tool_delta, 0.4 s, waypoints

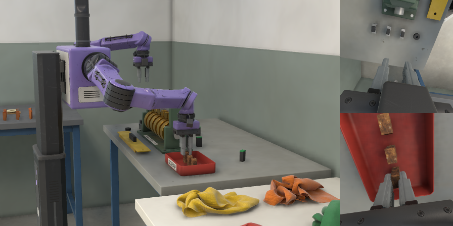R 63 483 1861, 0 100 0, -95 0 -30, 15. L -141 275 2558, 0 100 0, -95 0 -30, 30. Base. Camera 1356, 0 17 98, 100 0 0

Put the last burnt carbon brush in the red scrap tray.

R500500505500500500497 L500500500500500500500
